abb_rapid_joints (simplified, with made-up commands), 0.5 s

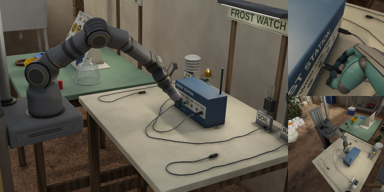R joints 40 48 39 92 101 -44 -27, 597 -152 53, 54 20 -82, -12 -94 -31, 3, tips 15 27 90, 16 47 91, 6 37 53. Torso joints 502. Camera -318 -1397 728, 47 80 -38, 86 -50 1
MoveAbsJ [40.5,48.1,39.1,92.1,101.5,-43.8,-27.4], v10, fine, tool0;
g_MoveTo 2.5;
Set_thumb [14.5,27.3,89.9];
Set_index [15.6,47.3,91.4];
Set_middle [5.6,37.5,52.7];
Set_torso [502.0];

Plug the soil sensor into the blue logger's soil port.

MoveAbsJ [38.6,50.9,39.1,87.3,102.2,-45.3,-29.5], v40, fine, tool0;
g_MoveTo 0.0;
Set_thumb [17.4,49.8,77.0];
Set_index [19.6,27.3,76.4];
Set_middle [5.6,37.5,52.4];
